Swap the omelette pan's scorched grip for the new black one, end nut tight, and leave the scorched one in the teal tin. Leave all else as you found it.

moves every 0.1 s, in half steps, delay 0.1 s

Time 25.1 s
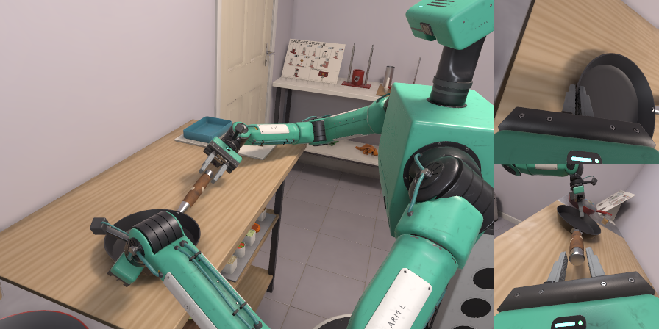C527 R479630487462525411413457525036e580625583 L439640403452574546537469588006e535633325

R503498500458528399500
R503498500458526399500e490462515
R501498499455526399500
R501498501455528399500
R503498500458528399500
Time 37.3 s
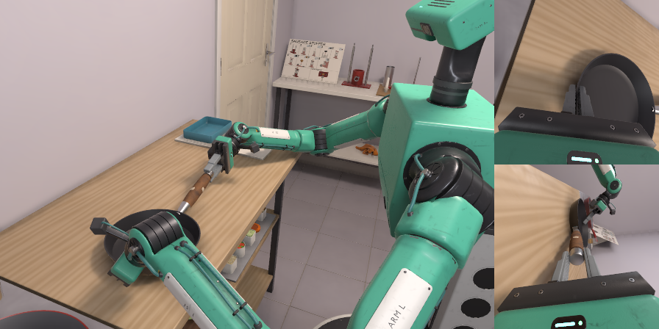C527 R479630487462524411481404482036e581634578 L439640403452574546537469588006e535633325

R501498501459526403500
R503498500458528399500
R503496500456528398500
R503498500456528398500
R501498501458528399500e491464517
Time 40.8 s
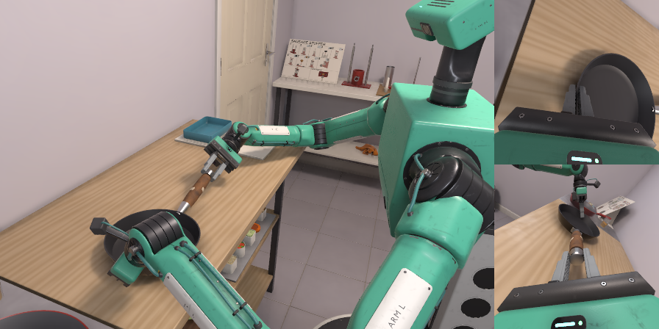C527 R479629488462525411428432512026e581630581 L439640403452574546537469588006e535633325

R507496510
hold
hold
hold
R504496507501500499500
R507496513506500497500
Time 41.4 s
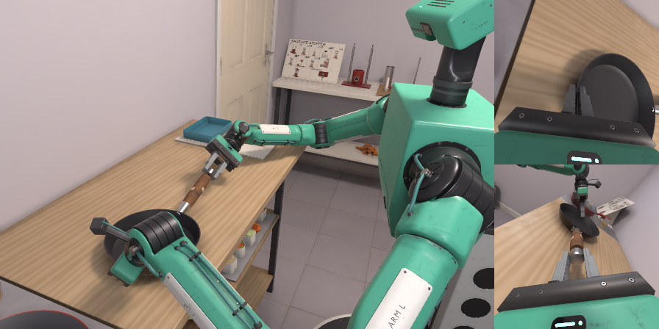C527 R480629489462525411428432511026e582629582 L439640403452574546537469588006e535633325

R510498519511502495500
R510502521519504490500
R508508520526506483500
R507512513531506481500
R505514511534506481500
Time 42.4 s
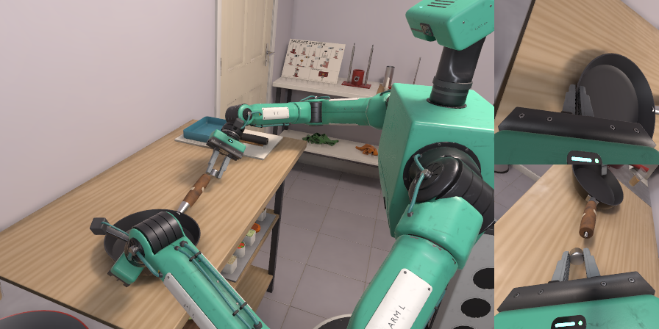C527 R483635497469571437412453491026e572606588 L439640403452574546537469588006e535633325

R508514514536508479500
R510512513536506479500
R508512511534506481500
R508512511533506479500
R508512514534506481500
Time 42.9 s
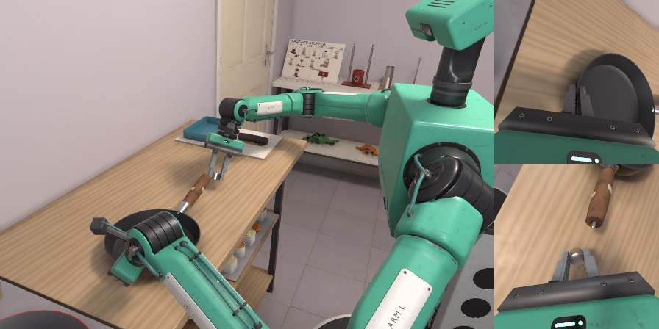C527 R484639500480591464405474486026e562597582 L439640403452574546537469588006e535633325

R508510514534506481500
R508514514534506481500
R508518511531506481500
R507524510527506485500
R507524507520504489500
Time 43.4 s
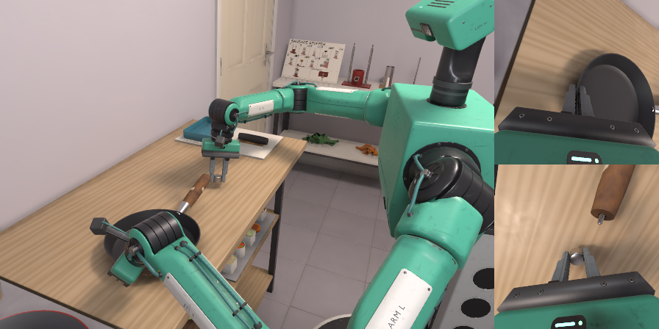C527 R486643503496600493401495486026e552592574 L439640403452574546537469588006e535633325

R504520504511502495500
R503510503503502497518
R503504500
R503500500500500500500
R503500500
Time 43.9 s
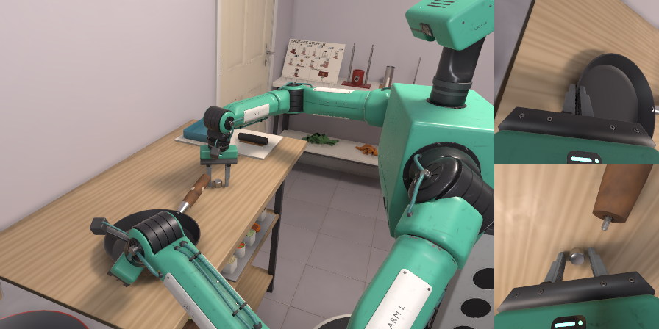C527 R486647504500600500401500488044e550592572 L439640403452574546537469588006e535633325

hold
hold
hold
R500486500497500503500
R500468497496502507507
R497444491491506514500
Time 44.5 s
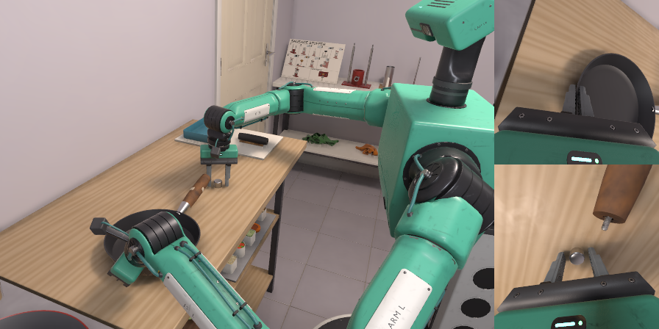C527 R486644504498600499401498488051e551591573 L439640403452574546537469588006e535633325

R492426483486508520500
R486420474480508525500
R485426464478510529500
R486444455477512531500
R489466446477512531503
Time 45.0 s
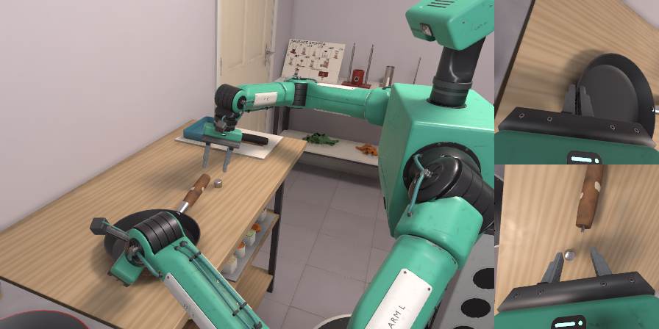C527 R482626496475595484403474499051e554588577 L439640403452574546537469588006e535633325

R491486439477510531500
R492496435478510532500e501530496
R492500435478510532500e500530494
R495502441480510528500
R496500456484506521500
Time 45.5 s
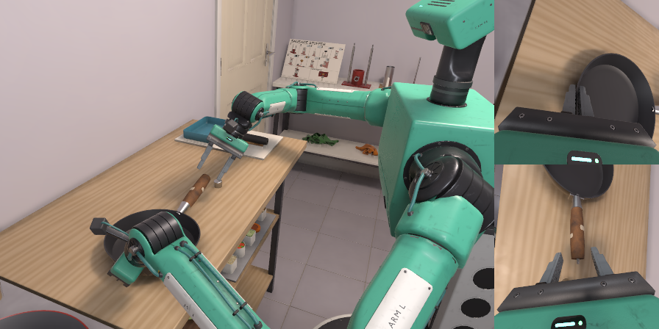C527 R480625480448580470414451515054e554595576 L439640403451574546537469588006e535633325

R498498472488504514500
R502498487494502508500
hold
hold
hold
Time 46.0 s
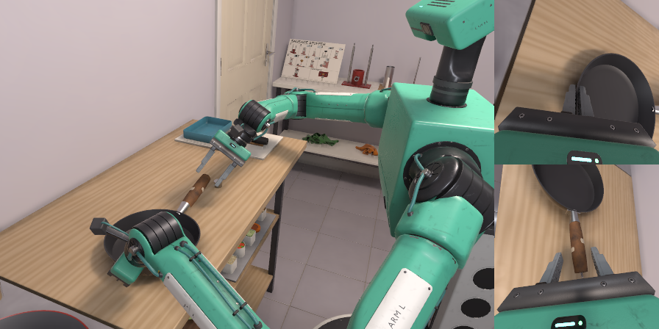C527 R479625476442575467418446519054e554598575 L439640403451574546537469588006e535633325

hold
R496506499
R489512497
R480522494
R476528493
R477530491497502500500
R483526491
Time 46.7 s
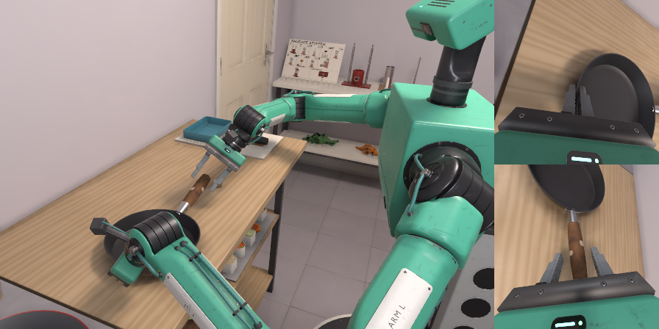C527 R475630474443575467418446519054e552601572 L439640403451574546537469588006e535633325

R489518494
R494510497
R499502499
hold
hold
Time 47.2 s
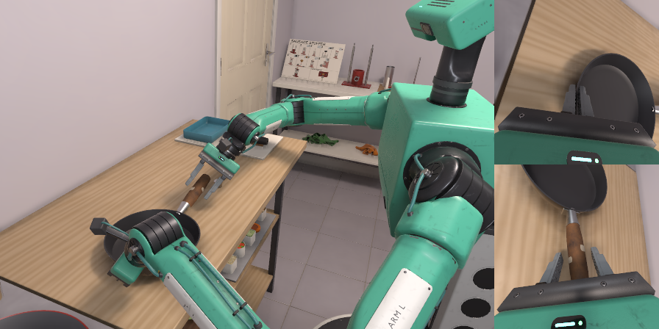C527 R472634473442575467418446521054e551603570 L439640403451574546537469588006e535633325

R501498501500500500460
R501498501500500500460
R501498501500500500460
R501498501500500500490
R503498500500500500490
R503498500501500501490
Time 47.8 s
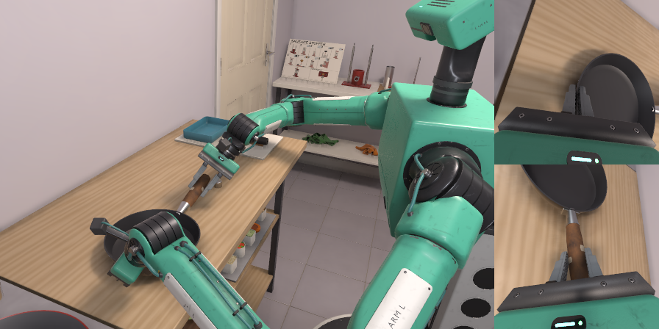C527 R472634473442575467418446521031e551603570 L439640403451574546537469588006e535633325

hold
R501498501500500500500
hold
hold
hold
R504496507
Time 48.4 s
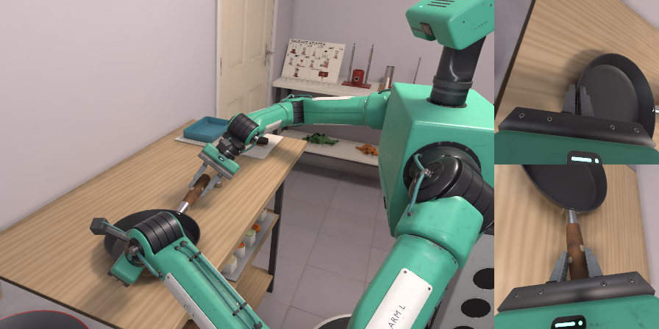C527 R472634473442575467418446520031e551603570 L439640402451574546537469588006e535633325

R508494517
R519488537
R527482557
R533478574
R537476584
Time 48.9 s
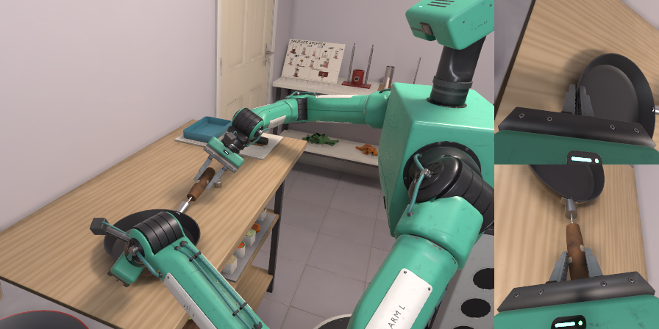C527 R476632481442575467418446520031e556602576 L439640402451574546537469588006e535633325

R541474588e570474563
R541474588
R540474590
R537474590
R528478592496504499500
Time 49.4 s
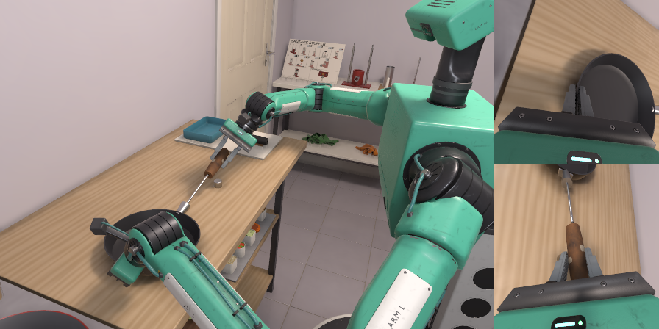C527 R486625507442575467418446520031e579595594 L439640402451574546537469588006e535633325

R516482596493510496500
R500490603489516494500
R487494607485520493500e553488521
R480498611482522493500e546490516
R477496611482524493500e537492512
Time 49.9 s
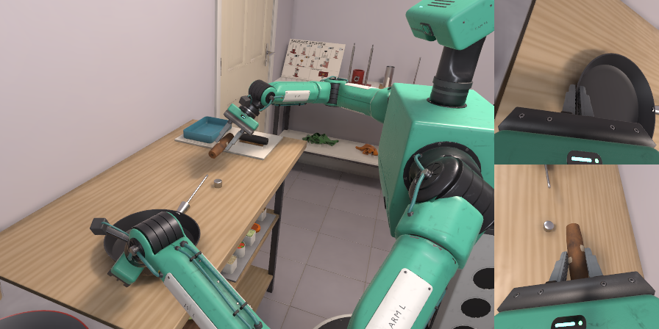C527 R486623534442574467420454538031e596592602 L439640403451574546537469588006e535633325

R479498610482524493500
R477498611482524493500
R477498611482524493500
R477498611482524493500
R479498610482524493500
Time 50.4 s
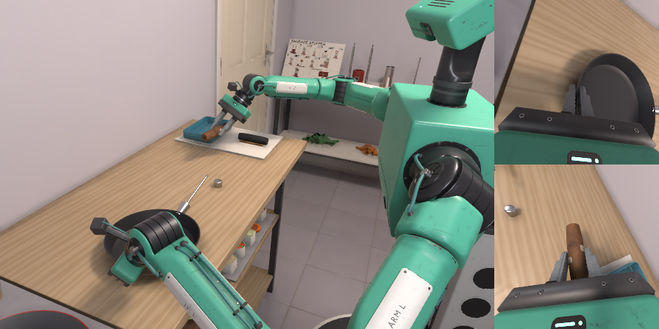C527 R480623560440573467426467559031e602591603 L439640403451574546537469588006e535633325

R479498610483524491500
R479496610483524491500
R479496610482524493500
R479496610482524493500e472496494
R479500607483524491500
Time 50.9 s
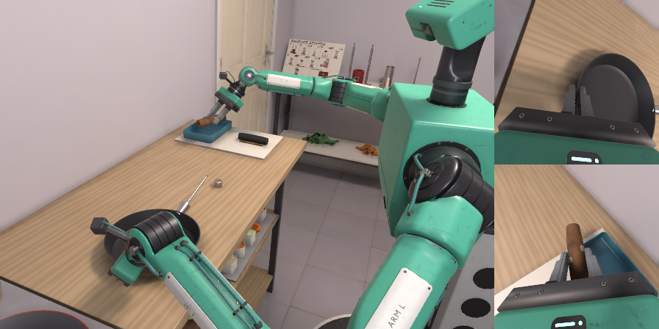C527 R473623592439572467440486579031e600592603 L439640403451574546537469588006e535633325

R482504593485524493500
R486512572483522494500
R492514544486518494500
R497512520490512496500
R501506504
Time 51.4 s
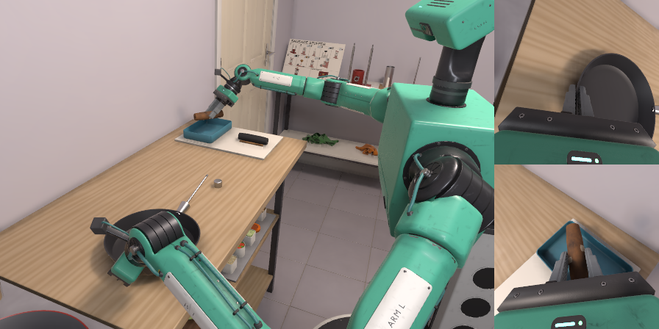C527 R470626608438572468454500589031e594593601 L439640403451574546537469588006e535633325

R503500500500502500500
hold
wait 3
R501496496
hold
hold
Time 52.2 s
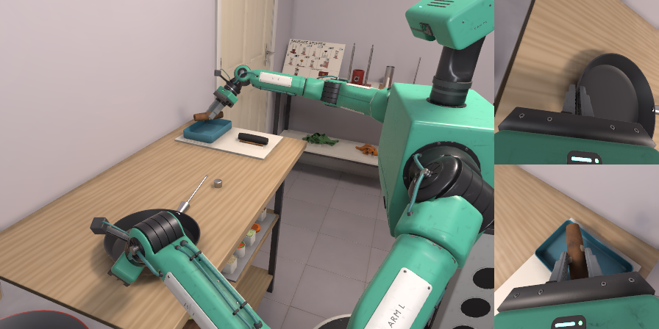C527 R470626608438572469455500589031e594593601 L439640403451574546537469588006e535633325

hold
R504508499
R506520500
R507538502
R507548502500502500500
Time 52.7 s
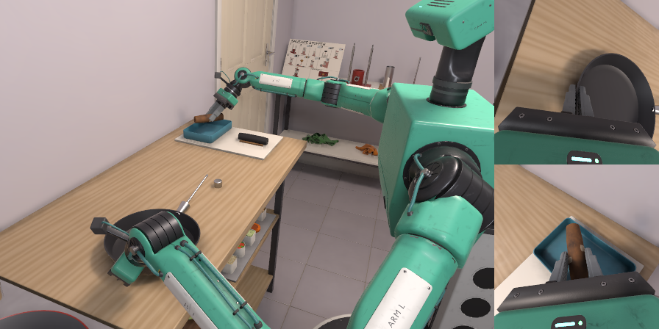C527 R470631608438572469455500589031e595594601 L439640403451574546537469588006e535633325

R506548500
R506538500501500499500
R503522500
R501512499500500500513
hold
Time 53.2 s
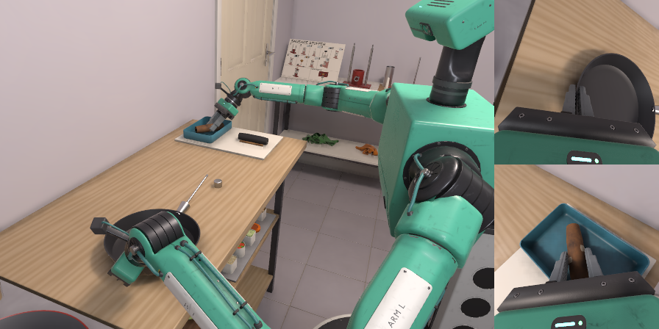C527 R471640609438572469456500590043e595598600 L439640403451574546537469588006e535633325

hold
hold
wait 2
R506488500
R510476502
R518458499500504500500
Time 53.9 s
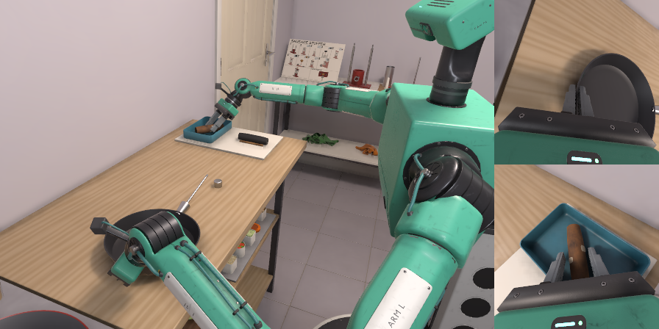C527 R472638609438572469456500590044e596597601 L439640403451574546537469588006e535633325

R528448495500508500503
R541448485501518501500
R551456475500526503500
R561466463499532504500
R570478457499536504500
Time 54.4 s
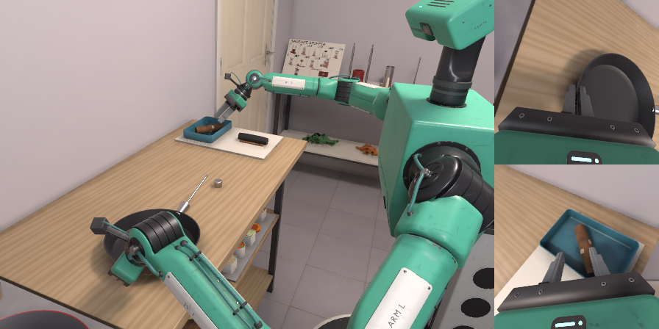C527 R482627605432571481473499596047e613590605 L439640403451574546537469588006e535633325

R578490454499538504500
R587502455499538504500
R591508456499536504500
R591512456499536504500
R591512456499538504500
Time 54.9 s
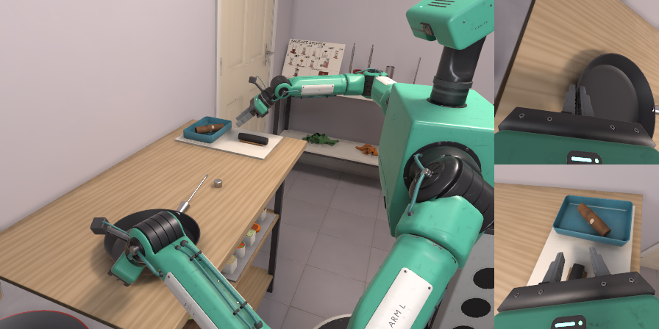C527 R504627593427568506506499600047e636583606 L439640403451574546537469588006e535633325

R590512457499538504500
R575514466499536504500
R554518478499532504500
R527516490499526501500
R507510499499516501500
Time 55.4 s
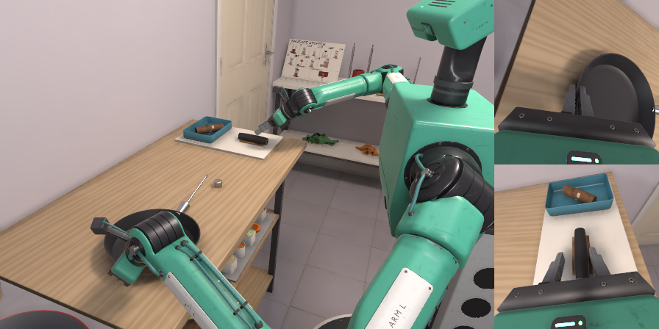C527 R521631586430566527536500593047e645579604 L439640403451574546537469588006e535633325

R500504500500508500500
hold
hold
hold
R496506504500500500492
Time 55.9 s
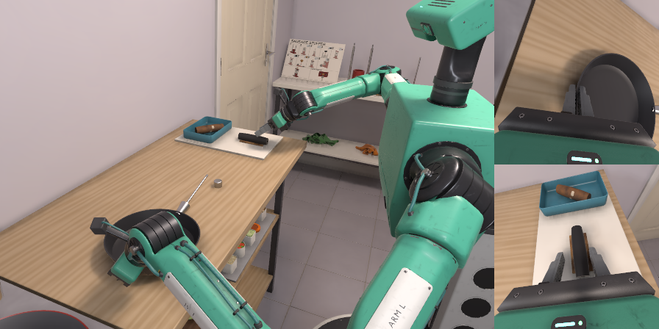C527 R521632586431566529539500592047e644580605 L439640403451574546537469588006e535633325

R489514508
R480524514
R474528517
R473528518
R476524512
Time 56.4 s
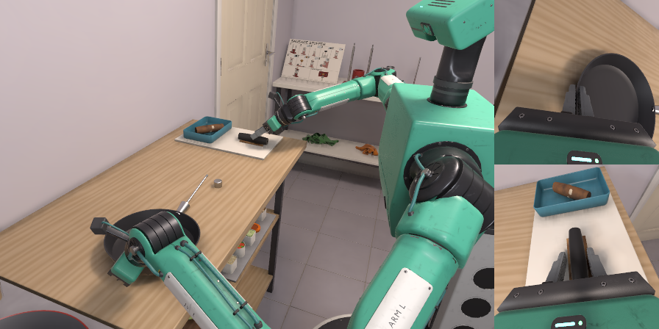C527 R515638590431566529539500592039e639583605 L439640403451574546537469588006e535633325

R484516507
R491508503
R497502503
hold
hold
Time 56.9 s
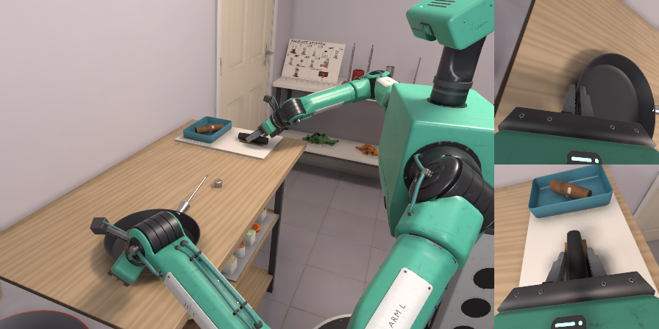C527 R512641591431566530539500592039e636585606 L439640403451574546537469588006e535633325

R501498499499500501461
hold
R501498499500500500500
hold
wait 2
R501488499500498500500
